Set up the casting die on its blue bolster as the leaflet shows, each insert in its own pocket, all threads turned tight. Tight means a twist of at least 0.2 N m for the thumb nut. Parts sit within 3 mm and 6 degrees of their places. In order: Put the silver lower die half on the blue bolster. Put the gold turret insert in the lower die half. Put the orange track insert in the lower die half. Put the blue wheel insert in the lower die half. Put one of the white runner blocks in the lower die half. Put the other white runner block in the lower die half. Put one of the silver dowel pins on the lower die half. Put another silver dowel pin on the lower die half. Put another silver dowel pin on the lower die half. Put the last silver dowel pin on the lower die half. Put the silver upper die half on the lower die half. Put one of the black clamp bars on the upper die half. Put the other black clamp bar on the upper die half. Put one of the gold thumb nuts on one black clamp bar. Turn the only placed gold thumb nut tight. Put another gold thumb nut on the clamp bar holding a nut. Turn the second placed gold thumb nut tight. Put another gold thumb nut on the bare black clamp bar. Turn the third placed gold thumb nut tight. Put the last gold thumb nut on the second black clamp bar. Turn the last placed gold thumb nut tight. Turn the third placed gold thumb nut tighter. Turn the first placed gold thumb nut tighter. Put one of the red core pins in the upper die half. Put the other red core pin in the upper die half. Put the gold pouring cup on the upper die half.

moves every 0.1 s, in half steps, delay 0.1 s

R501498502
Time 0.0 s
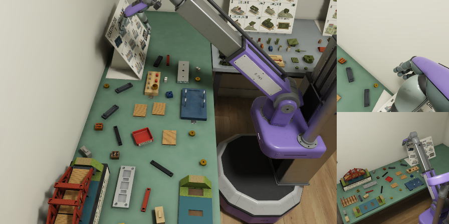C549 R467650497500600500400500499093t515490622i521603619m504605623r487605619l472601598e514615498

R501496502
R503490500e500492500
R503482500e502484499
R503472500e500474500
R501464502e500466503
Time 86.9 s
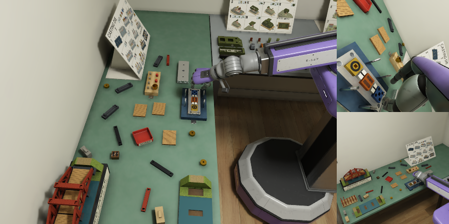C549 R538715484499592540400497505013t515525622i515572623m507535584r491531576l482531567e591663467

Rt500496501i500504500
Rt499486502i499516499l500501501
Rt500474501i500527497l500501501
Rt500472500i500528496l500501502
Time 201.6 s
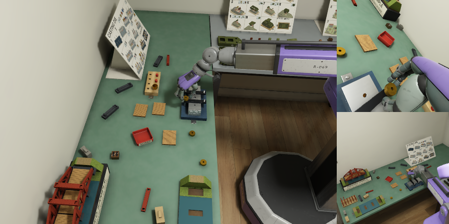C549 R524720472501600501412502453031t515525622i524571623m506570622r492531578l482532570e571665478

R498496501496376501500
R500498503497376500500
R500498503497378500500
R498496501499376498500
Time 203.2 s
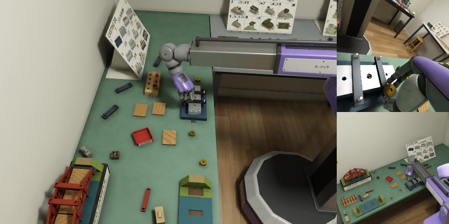C549 R523720472500600500567500425024t515528622i524566623m506567622r492531578l482532570e526666484

R503498500500510500500t500504500m500496500
R503498500500512500500t501502500i499499500m500499500
R501498502500544500500t502510496i499496499m500497498r500499497l501500498
R501498504500584500500t503518493i498492498m500493497r500499496l501499496
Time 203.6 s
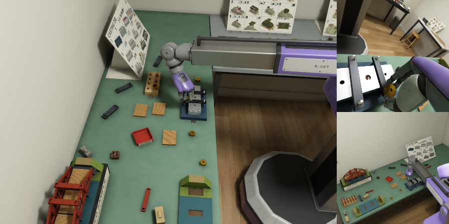C549 R523720472500600500559500420020t514529622i524564623m506564623r492531578l482532570e527666485

R501498504500612500500t503520492i498489497m499492496r500499496l502499496
R504498502498620501500i498488497m499491497r500499496l502499496
R504498502500622503500t503517494r500499496l502500496
R504496502500622503500m500492497r500499496l501499496
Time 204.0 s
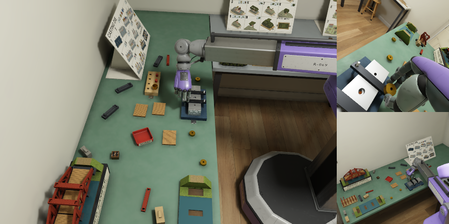C549 R523720472501600500491500400017t514531621i523564623m506563622r492530574l483531565e542666492

R503496500501622502500r500499496l501499496
R503498500501624502500t504518493r500499496l500499496
R503498500501622502500
R504498499501622502500r500499496
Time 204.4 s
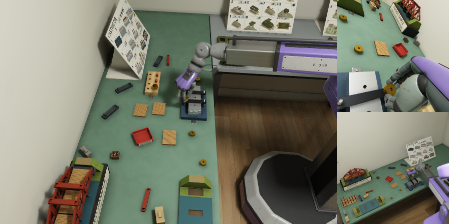C549 R523720472501600500420501439017t514531621i524564623m506563622r492529570l484530560e563665486

R504498499501616502500
R504496499502610503500i498488497r500500496l500501499
R502496499502606503500
R502498499503606500500
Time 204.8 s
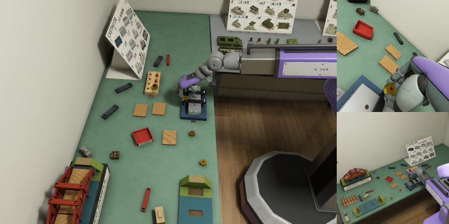C549 R524720472501600499400501503017t514532621i524564623m506563622r492528567l483530558e575665470

R502498499503608500500t504517494i498487497r500500497l501501499
R500498500503614500500
R500498500504618499500
R500498500503622498500
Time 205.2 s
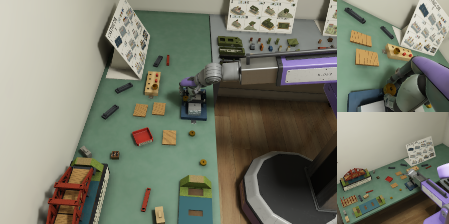C549 R524720472500600498435501576017t514531621i524564623m506563622r492528564l483531556e571665454

R500498500503622498500
R498498501502624499500
R498498501502624499500
R498498501500622497500
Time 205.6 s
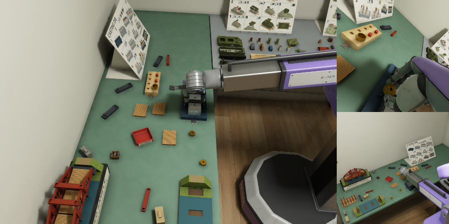C549 R523720472499600499511501599017t514531621i524563623m506562622r492528564l483531556e552665444

R498498501500622497500
R501498502500622497500
R502496503500608497500
R502496503499568496500
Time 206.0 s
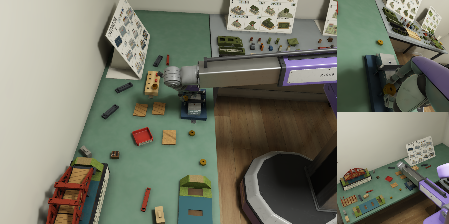C549 R523720472499600500580501560017t514531621i524563623m506562622r492528564l483531556e531666449

Rt504519493m500494498l500500501
hold
Rt504516494i499490497m500495498
hold
R502498503498498501500t502507498i499496499m500498499r500500499
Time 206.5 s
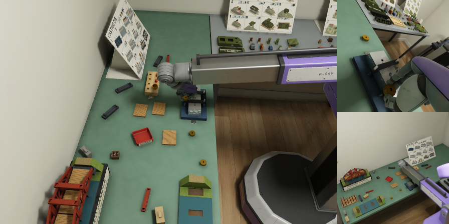C549 R523720472500600500590499543017t514531621i524563623m506562622r492528564l483531556e525666454

R502498503498494501500t500501500i499500500m500501500r500500501l501500500
R502498503500490500500t500499500i499501500r500500501l501500500
R502498503500488500500i500501500m500501500r500500499l500500499
R501498502500460500500t500500499i500501500m500501500r500500499l499500500
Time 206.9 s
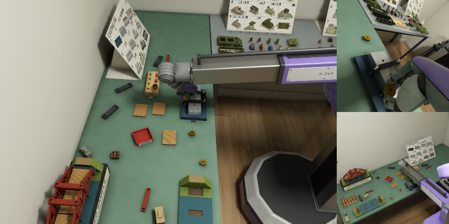C549 R523720472500600500589500546020t513529622i523564623m506563622r492528565l483531556e525666454

R499498498500420500500t500499499i500502500m500502500l499500500
R500498497501390502500t501497500i500505500m500505500l500500501
R502498499501380502500t500496500i500504500m500505500
R503496500501376502500t500498500i500503500m500503500r500500501l501500502
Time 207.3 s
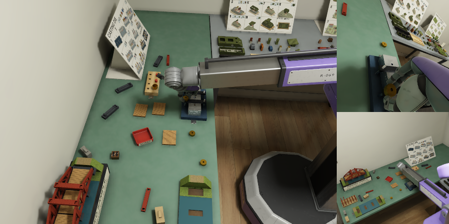C549 R523720472501600499560500580024t513527621i523566623m506566622r492528564l482531556e534666447

R504496499501376502500t501499500i500502500r500500505l500500508
R504496499500376503500r499502509l500499508
R504498499500378503500m500501500l500500506
R503498500500378503500t501500501r499501504l500500505
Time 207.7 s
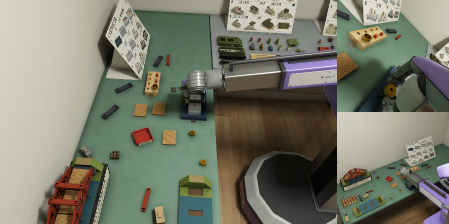C549 R523720472501600499481501598030t514525621i523570623m506569622r492529570l483531562e556665445

R503498500500378503500m500501501r500501503l500500504
R504496502498382504500r500501503l500500504
R502494503498388504500r500501503
R501494504498392504500l500501502
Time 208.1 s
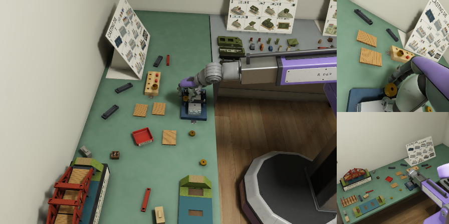C549 R524721472502600500415502553031t515525622i523570623m506571623r492531576l482530567e572665457

R501496504498394504500l500501502
R501496504497392502500r500500501
R500496503497386502500l500501502
R498496501496380501500
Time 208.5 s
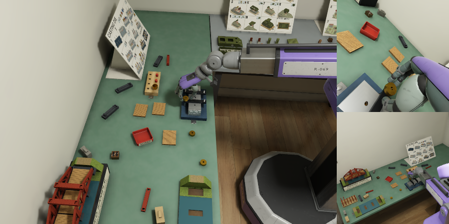C549 R524721472501600501401502484031t515525622i523570623m506571623r492531578l482531569e574665473

R498496501496378501500
R498496501496378501500l500501501
R500498503497376500500
R498498501497376500500
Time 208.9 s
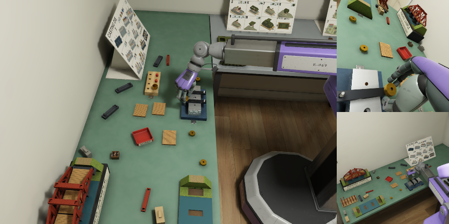C549 R524720472500600501443501418031t515525622i523570623m506571623r492531578l482532570e560665488

R498496501499376498500
R499496498498378497500
R502496499498376497500
R502496496498388497500
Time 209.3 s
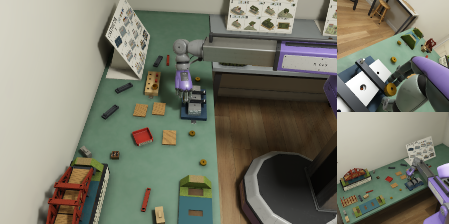C549 R523720473499600501513501401031t515525622i523570623m506571623r492531579l482532571e538666491

R502496496500428497500
hold
hold
R501498502
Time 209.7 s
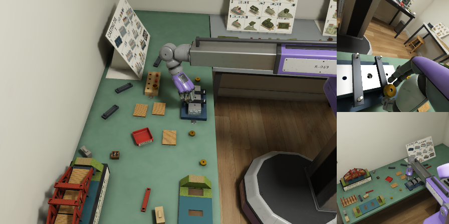C549 R523720472500600500568500427031t515525622i523570623m506571623r492531579l482532571e526666483

hold
hold
R503498500500504500500t500503500i500499500m500497500
R503496500498506501500t500506500i500496500m500494500
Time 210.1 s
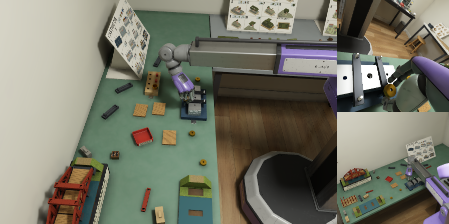C549 R523720472500600500568500427031t515525622i523570623m506571623r492531579l482532571e526666483

R503496500498510501500
R502498499500510500500t500505500i500496500m500494500
R502498499500510500500t500500499i500496500
R503498500500516500500i500496500m500499500
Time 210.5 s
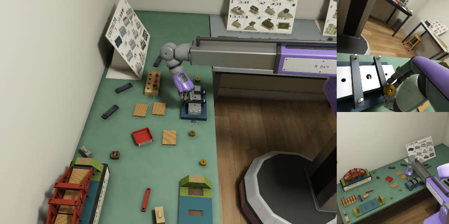C549 R523720472500600500564500423022t515529623i523566623m506565623r492531579l482532571e527666485

R502498503500552500500t501509497i500498499m500496498r500500498l501500499
R501498504500592500500t502518494i499495498m500493496r500499496l501499496
R502498503500614500500t503523492i499492497m500490495l502499496
R504498502500622500500t503520493i499490498m499489496r500499496l502499496
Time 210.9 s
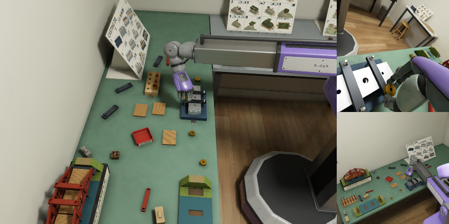C549 R523720472500600500537500407018t514531621i524565623m506563623r492531577l482532569e533666489

R504496502500622503500m499489496r500499496l502499496
R504496502500622503500i498491498r500499496l501499496
R504498499500622503500t504519493r500499496l501499496
R504498499501622502500i498490497r500499496l501499496
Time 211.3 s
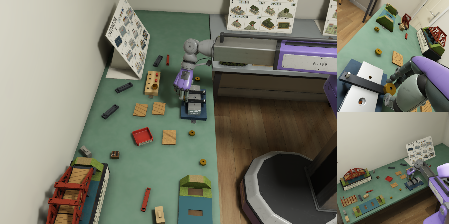C549 R523720472501600500467500406017t514532621i524564623m506563623r492530573l484531564e555666491

R504498499501622502500r500499496
R504498499501622502500r500499496l500500498
R504498499501618502500r500499496
R503498498501610502500
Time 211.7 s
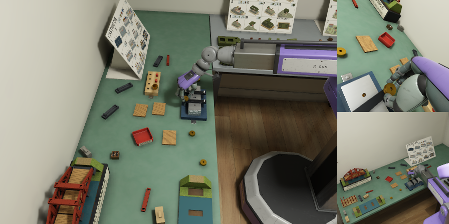C549 R524720472502600499405501470016t515532621i524565623m506563623r492528569l484530559e572665477

R502498499502606503500t503518493r500500496l500501499
R500498497503606500500
R500498497503608500500
R499498498503616500500
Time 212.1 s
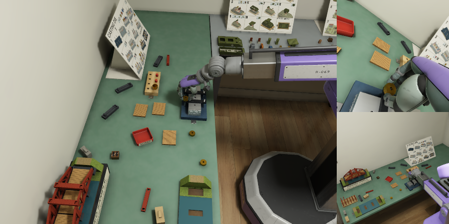C549 R524720472501600498409501541016t515532621i524565623m506563623r492528566l483530557e575665461

R500498500504618499500
R500498500503622498500
R498498501502622499500
R498498501502624499500
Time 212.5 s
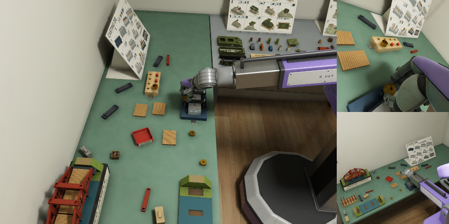C549 R524720472500600499455501589016t515532621i524565623m506563623r492528565l483531557e562665447

R498498501503622498500
R498498501502622496500
R500496503500622497500
R501496504499622498500
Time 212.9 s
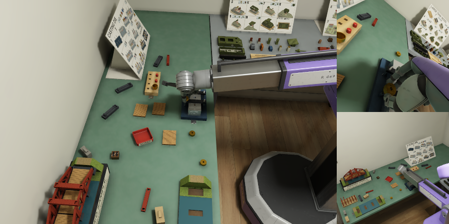C549 R523721472499600500544501590016t515532621i524565622m506562623r492528565l483531557e540666445

R504496505499602498500
R504496505499558496500
hold
R504496505499504498500
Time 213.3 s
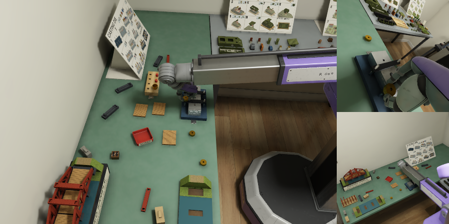C549 R523720472500600500590500545017t514531622i524564622m506562623r492528565l483531557e525666454

hold
Rt503516495i499492498m500493497
R504496502500496500500t501506498i499497499m500497499r500500499
R504498502500492500500t501500500i500501500m500501500r500500501
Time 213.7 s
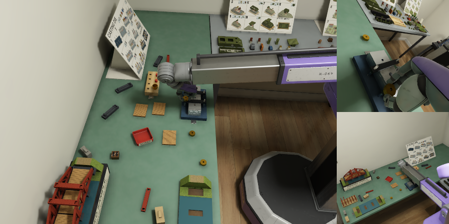C549 R523720472500600500590500543017t514531622i524564622m506562623r492528565l483531557e525666455

R502498503500490500500t500500499r499500500
R502498503500486500500t500500499i500501500m500502500r500500499
R501498502500452500500i500502500r500500499
R499498498500412500500t500499500i500503500m500503500
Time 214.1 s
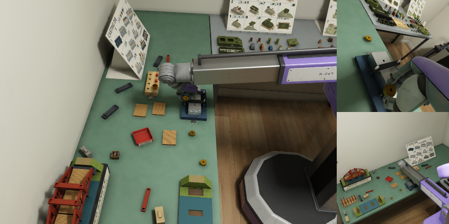C549 R523720472500600500587500549021t514528622i524565622m506563623r492528566l483531557e526666454

R500498497500384500500t500497500i500504500m500504500
R502498499501378502500i500502500m500504499
R503496500501378502500m500504500r500500502l500500502
R503496500501376502500r499501505l499500505
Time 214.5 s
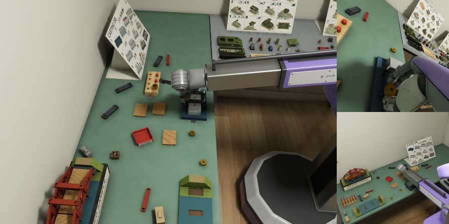C549 R523721472501600499538501592027t514526621i524568622m506567623r492528566l483531557e541666445

R504496499500376503500i500501501r499501505
R506498501500376503500r500501504l500501509
R506496501500378503500i500501500r500501503l500501506
R504496502500378503500i500501500r500501503l500501504
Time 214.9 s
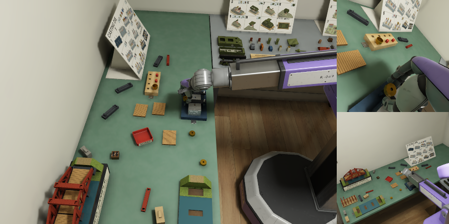C549 R523721472502600499457502590029t514525621i524569623m506570623r492529571l482531563e563665447

R501496502498382504500m501500500r500501503l500501502
R502496503498388504500r500501503l500501502
R501496504498392504500r500501503l500501502
R501496504498394504500l500501502
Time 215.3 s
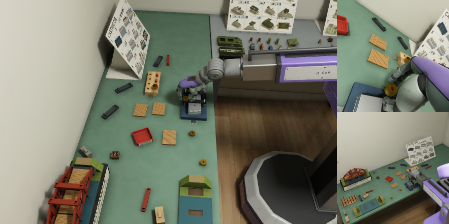C549 R524721472502600500406502533030t514525621i524570623m506570623r492530576l482532567e574665461

R500496503497392502500l500500503
R500496503497386502500
R498496504497380502500
R498496504496378501500
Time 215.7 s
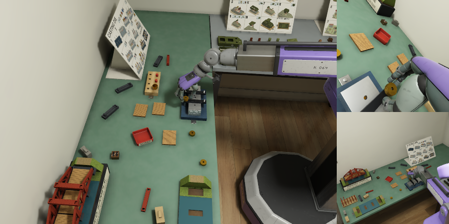C549 R524721472501600501408502461030t514525621i524570623m507570623r492531578l482532570e571665478

R498496501496378501500
R498496501497378500500
R500498500497378500500
R500498500498376497500
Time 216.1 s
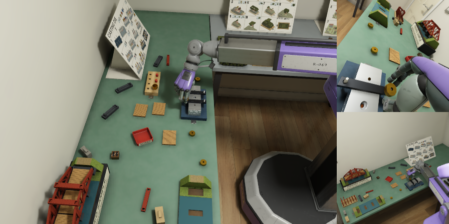C549 R524721472499600501465501406030t514525621i524570623m507570623r492531578l482532570e553666491

R500496500498376497500
R500496500499376498500
R502496496499394498500
R502496496500436497500
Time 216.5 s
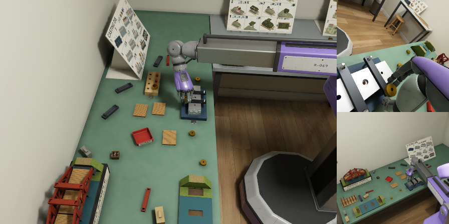C549 R523721472499600500546500411030t514525621i524570623m507570623r492531578l482532570e532666488

R502496499500476497500
hold
hold
R502498499502504499500i500498500m500499500
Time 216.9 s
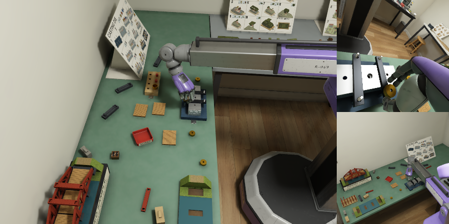C549 R524720472500600500569500427030t514525621i524570623m507570623r492531578l482532570e526666484

R502498499502508499500t501504501i500495500m500496500
R502498499500510500500i500494500m500495500
R501498502500510500500i500494499m500495500
R501498502500510500500t500505500i500496500m500495500
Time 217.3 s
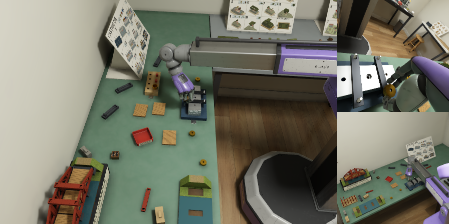C549 R523720472501600500566500425024t515527622i524566623m507567623r492531578l482532570e526666484

R503498500500518500500t500505498m500499499
R501498502500552500500t501511496i499495499m499496498r500499496l501500497
R501498504501590502500t502515494i499492498m499494497l502499496
R502498503500614503500t503515495i499491498r500499496
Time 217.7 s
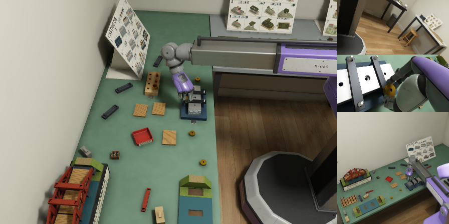C549 R523721472501600501553500415019t514529622i524564623m506564622r492531577l482532570e529666486

R504496502500622503500t503515494i498489497m500494497r500499496l502500496
R504496502498624501500t504517494i498488497m500493497r500499496l501499496
R504496502500622503500r500499496
R503496500501622502500t504518494r500499496l501499496
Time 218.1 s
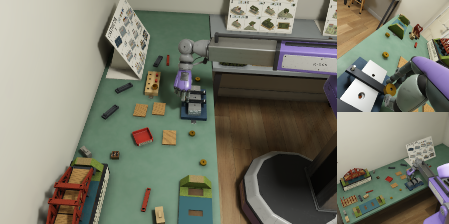C549 R523721472501600501487501401017t514531621i524563623m506563622r492530573l483531565e549666491

R504496499501622502500i497488497r500499496l501500496
R504496499501622502500
R504498499502620503500r500499496l500500498
R503496500502614503500
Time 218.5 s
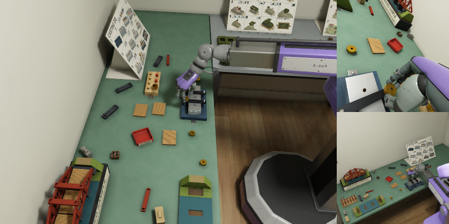C549 R523721472502600500413502452017t514532621i524564623m506563622r492528568l484530559e568665481

R502496499502608503500t505517493r500500496l500501498
R502496499502606503500
R502496499504606502500
R502498499503610500500
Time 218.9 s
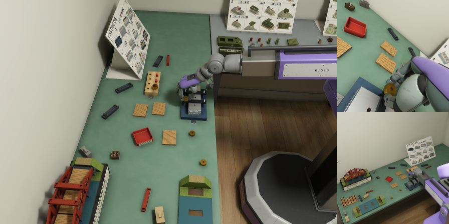C549 R524721472501600499401501515017t514532621i524564623m506563622r492528566l483531557e575665465

R500498497503616500500t504516494i498486496r499501498
R499496498503620500500
R500496500504620499500
R498496501503622498500
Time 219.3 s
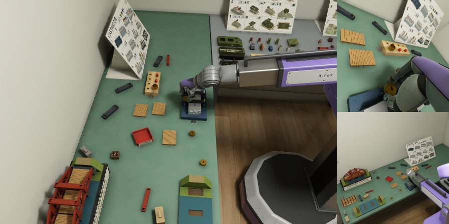C549 R524721472500600499446501584016t515532621i525564623m506563622r492529564l483531556e566665449

R498496501502624499500
R498496501502624499500
R498496501500622497500
R498496501500622497500
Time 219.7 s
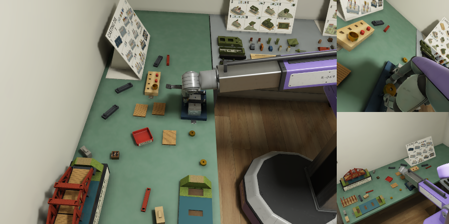C549 R523721472499600500525501597016t515531621i525563623m506563622r492529564l483531556e545666444

R501496502500622497500
R502496503500602497500
R502496503499558498500
R502496503499520498500
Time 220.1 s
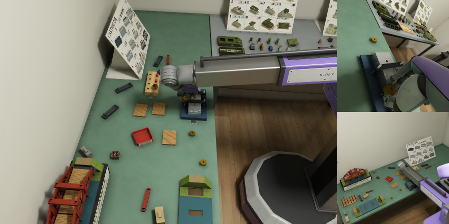C549 R523721472500600501586500551016t515531621i525563623m506562621r492529564l483531556e526666452

hold
Rm500495498
Rt503514495i497490497m500496498r500500499
R502496503500496500500t501506498i499496499m500498499
